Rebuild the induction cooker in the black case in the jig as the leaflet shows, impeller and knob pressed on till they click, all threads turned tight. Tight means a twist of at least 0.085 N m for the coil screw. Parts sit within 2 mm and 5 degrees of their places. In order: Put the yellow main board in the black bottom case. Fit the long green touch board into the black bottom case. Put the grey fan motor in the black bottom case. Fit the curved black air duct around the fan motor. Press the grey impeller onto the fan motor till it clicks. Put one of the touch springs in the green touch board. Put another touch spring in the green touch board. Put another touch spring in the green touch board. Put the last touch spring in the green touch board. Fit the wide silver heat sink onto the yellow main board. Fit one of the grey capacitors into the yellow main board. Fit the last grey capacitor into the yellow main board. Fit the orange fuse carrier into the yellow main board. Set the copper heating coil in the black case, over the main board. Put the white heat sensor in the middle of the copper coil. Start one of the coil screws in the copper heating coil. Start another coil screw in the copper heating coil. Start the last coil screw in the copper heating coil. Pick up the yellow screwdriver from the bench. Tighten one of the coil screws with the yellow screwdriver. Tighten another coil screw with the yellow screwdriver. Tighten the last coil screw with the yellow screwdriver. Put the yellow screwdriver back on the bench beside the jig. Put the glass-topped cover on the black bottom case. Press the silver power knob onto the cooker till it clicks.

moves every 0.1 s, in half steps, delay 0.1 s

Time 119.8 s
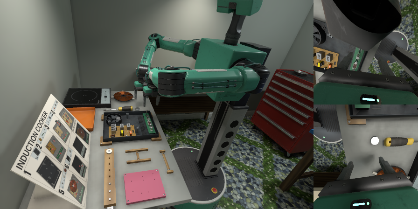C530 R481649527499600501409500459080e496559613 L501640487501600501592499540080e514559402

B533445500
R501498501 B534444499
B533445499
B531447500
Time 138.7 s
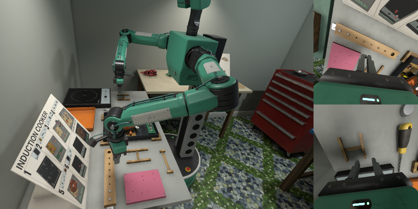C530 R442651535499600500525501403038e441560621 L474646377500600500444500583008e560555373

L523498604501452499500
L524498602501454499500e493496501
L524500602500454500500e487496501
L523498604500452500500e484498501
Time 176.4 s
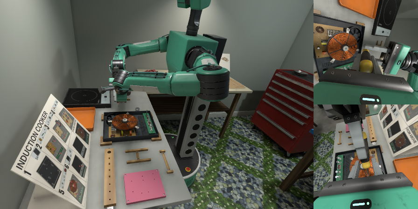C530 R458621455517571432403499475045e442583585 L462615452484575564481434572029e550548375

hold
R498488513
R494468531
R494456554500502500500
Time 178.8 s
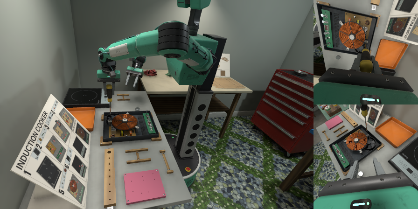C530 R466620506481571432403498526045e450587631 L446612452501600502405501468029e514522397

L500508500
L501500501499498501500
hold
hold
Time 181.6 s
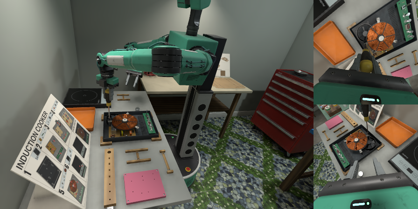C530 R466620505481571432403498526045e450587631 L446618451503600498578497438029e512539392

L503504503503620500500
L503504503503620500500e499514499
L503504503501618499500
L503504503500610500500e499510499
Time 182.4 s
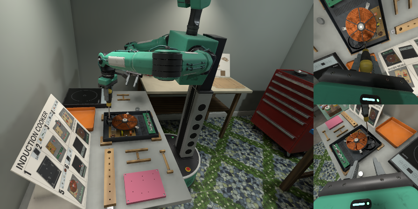C530 R466620505481571432403498526045e450587631 L446618451500600499469499405029e513542391

L503496503500500500500
L503492503500492500500
L501490501500450500500e494494506
L503492500500406500500e493492507
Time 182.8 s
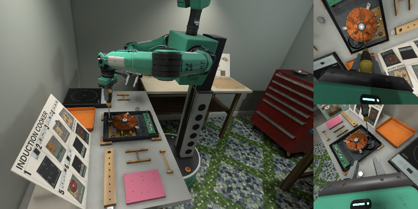C530 R466620505481571432403498526045e450587631 L446617452500600498486498401029e513541391

L503496500500388500500e494494506
L503498500500384500500
L503498500500384500500e493494507
L503498500500382500500
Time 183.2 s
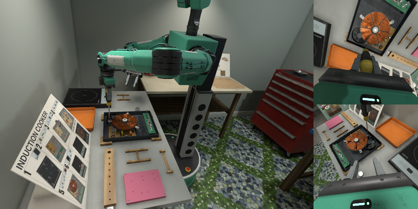C530 R466620505481571432403498526045e450587631 L446617451502600499566498425029e512540392

L503496503500380500500e494492506
L504498501500382500500
L503498500499384499500e500488503
L503498500500382500500
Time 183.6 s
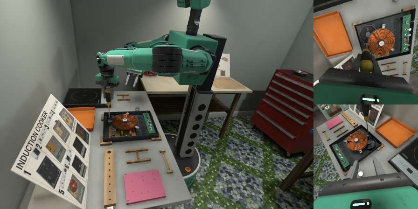C530 R466620505481571432403498526045e450587631 L446617451503600501600497505029e513538392

L503496503500382500500e501490501
L503498503500384500500
L503498503500382500500e499488504
L501498501500382500500
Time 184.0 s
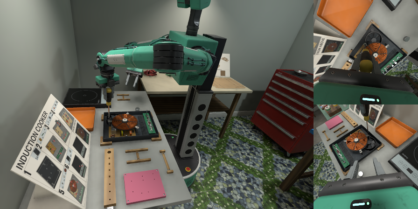C530 R466620505481571432403498526045e450587631 L446617452502600502558497582029e513535392

L501496501500382500500
L503498503500380500500e497488506
L501498501500382500500
L501496501500384500500e496486507
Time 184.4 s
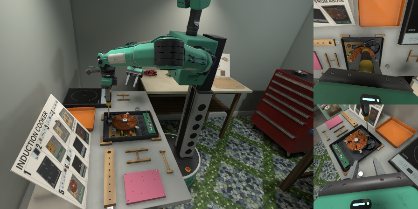C530 R466620505481571432403498526045e450587631 L446617452500600502472498596029e513533393

L501498501500382500500
L501498501500384500500e494486508
L501498501500382500500
L501498501500390500500e493486510
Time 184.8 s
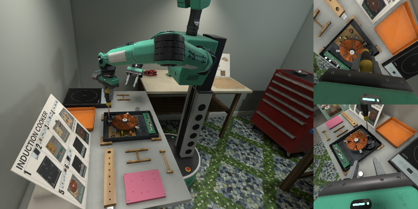C530 R466620505481571432403498526045e450587631 L446617452499600501408499538029e513529394

L501504501500432500500
L501508501499484501500
L503506500499546501500
L503506500501594501500e500518494
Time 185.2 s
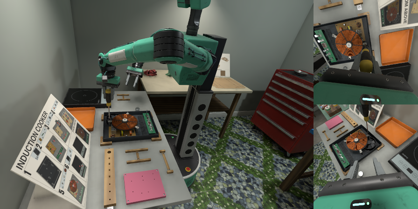C530 R466619506481571432403498526045e450587631 L446618452499600501403499524029e512529395

L501504499501614501500
L501504501501618501500e499518496
L501504501501622501500
L501504501501618501500
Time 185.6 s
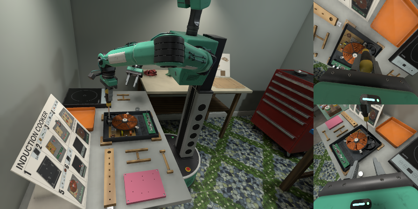C530 R466620505481571432403498526045e450587631 L446618452500600502457498590029e513532394

L500504500501618501500e497516497
L501504501501620501500
L501504501501620501500
L501504501501620501500e496516499
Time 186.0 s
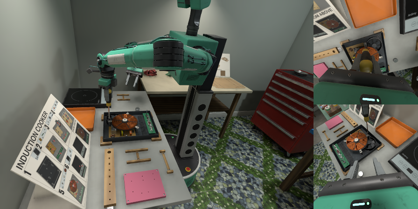C530 R466620505481571432403498526045e450587631 L446618451502600502543498590029e513536393

L501504501501622501500
L501504501501620501500e493516501
L501504501503618500500
L501504501503618500500e499510499
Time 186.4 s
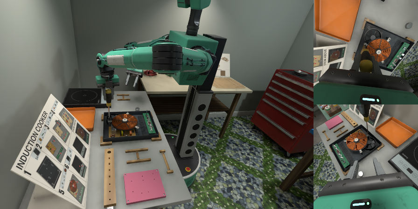C530 R466620505481571432403498526045e450587631 L446618451503600500597497523029e512538393

L501504501503622500500
L501504504501620501500
L503504503501618501500e497510500
L501504501503618500500
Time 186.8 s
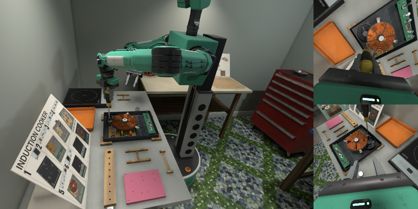C530 R466620505481571432403498526045e450587631 L446618451502600498578497437029e512539392

L503504503501620499500e497510500
L503504503500622500500
L503504503501620499500e500512497
L501504501501610499500
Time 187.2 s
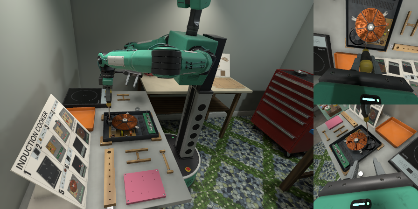C530 R466620505481571432403498526045e450587631 L446618452501600498499498400029e512541392

L501504501501568499500
L503504500501526501500
hold
hold
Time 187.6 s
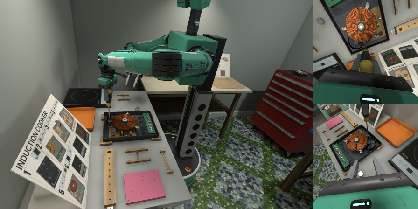C530 R466620505481571432403498526045e450587631 L446618451500600498469498405029e513542391

L501496501
L501492501500492500500
L501490501500450500500e494490506
L504494501500406500500e493490507
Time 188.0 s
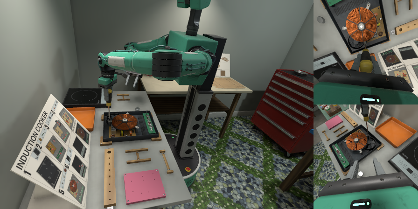C530 R466620505481571432403498526045e450587631 L445617451500600498486498401029e513541391

L504496501500388500500
L503498500500382500500e494492506
L501498499500382500500
L501496501500382500500e493494507
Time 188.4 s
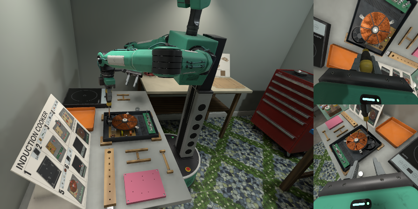C530 R466620505481571432403498526045e450587631 L446617451502600499567498426029e512539392

L504498501499384499500
L504498501500382500500e494494506
L503498500500380500500
L503496500500384500500e499490504
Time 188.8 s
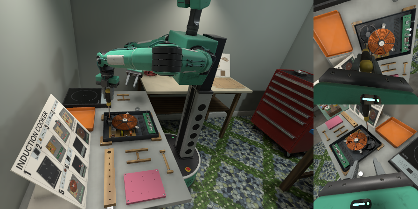C530 R466619505481571432403498526045e450587631 L446617451503600500600497506029e512538392

L503498503500384500500
L503496503500382500500e499490504
L503498503500382500500
L501498501500382500500e499488504
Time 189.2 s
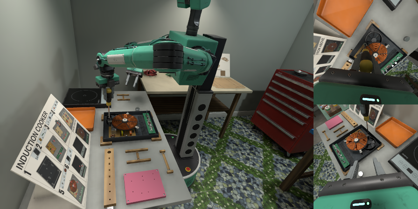C530 R466620505481571432403498526045e450587631 L446617452502600502558497581029e513535393

L501498501500382500500
L503496503500382500500e499486504
L503498503500382500500
L501498501500380500500e496486507
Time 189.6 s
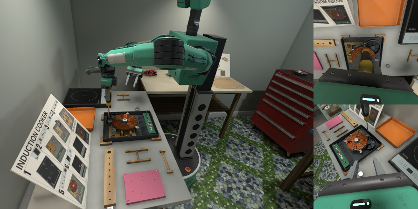C530 R466620505481571432403498526045e450587631 L446617452500600502473498596029e513532393

L501498501500382500500
L501496501500382500500e496482510
L501498501500382500500
L500498503499390501500
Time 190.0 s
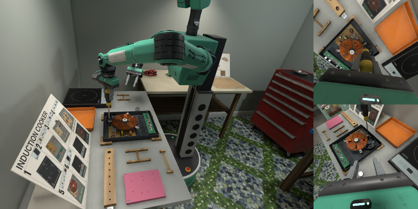C530 R466620505481571432403498526045e450587631 L446617452499600502407499538029e513529395

L500502500499432501500e491492508
L503508500500484500500
L503508500500546500500
L501504501500594503500e500518494
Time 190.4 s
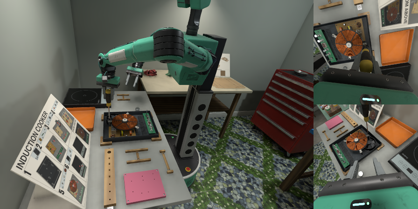C530 R466619506481571432403498526045e450587631 L446618452499600501403499523029e512528395

L501504499501616501500
L500504500501620501500e500518494
L501504501501620501500
L501504501500620503500
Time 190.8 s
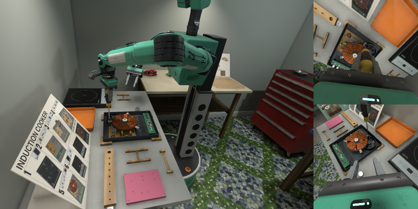C530 R466620505481571432403498526045e450587631 L446618452501600502457498590029e513532394

L501504501501618501500e499516496
L500504500501620501500
L501504501501620501500
L501504501501620501500e497518497
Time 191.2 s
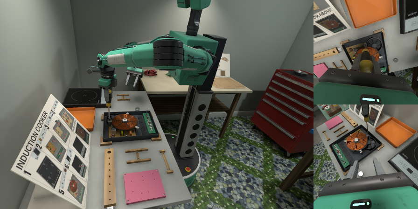C530 R466620505481571432403498526045e450587631 L446618451502600502544498590029e513535393

L501504501501618501500
L501504501501620501500e494514500
L501504501503620500500
L500504503503620500500e493514501
